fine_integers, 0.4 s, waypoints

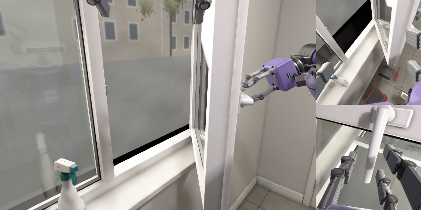R 376 -236 1366, 61 62 -49, 38 32 87, 46. L 366 173 1583, 48 -68 -55, -80 -60 5, 128. Camera 127 396 1527, 68 -67 -29, -71 -71 -2
37566,-23594,136572,9721,22415,13308,4585,36560,17316,158295,21805,-10510,11462,12800

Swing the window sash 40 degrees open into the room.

36326,-25121,137676,9772,22491,13242,6315,36555,17317,158329,21802,-10512,11470,12800
